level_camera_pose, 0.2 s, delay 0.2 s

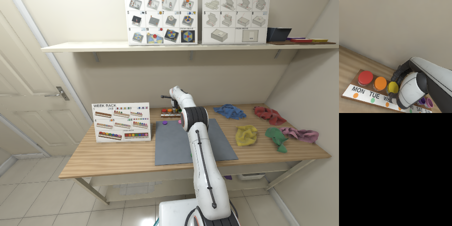R 54 671 888, 1 100 0, 17 0 98, 36, tips 20 37 177, 34 94 178, 8 95 178, -14 60 79, -31 59 72. Base. Camera 736, 0 63 78, 100 0 0
R513668472501600500517500598036t500500500i500500500m500500500r500500500l500500500 B500500500

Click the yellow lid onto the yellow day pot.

R513668472500600500516500599039t500499500i500502500m500502500l501500500
